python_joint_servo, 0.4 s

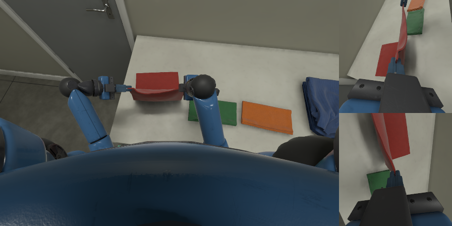R joints -25 -2 138 -5 -105 -70, 435 -71 1061, 48 14 -86, 87 0 49, 3. L joints 27 -1 119 61 -109 -104, 443 191 1047, 31 -77 -56, -87 0 -49, 3. Torso joints 754. Base. Head 0 69. Camera 86 0 1653, 36 0 -93, 0 -100 0
right.servo_j([-0.432, -0.042, 2.404, -0.079, -1.837, -1.218])
right.gripper.move(0.003)
left.servo_j([0.463, -0.020, 2.084, 1.059, -1.896, -1.819])
left.gripper.move(0.003)
torso.move(0.754)
base.move(0.000, 0.000, 0.000)
head.move(-0.002, 1.201)

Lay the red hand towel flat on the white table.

right.servo_j([-0.450, -0.133, 2.365, -0.033, -1.837, -1.163])
right.gripper.move(0.002)
left.servo_j([0.497, -0.108, 2.043, 1.003, -1.941, -1.854])
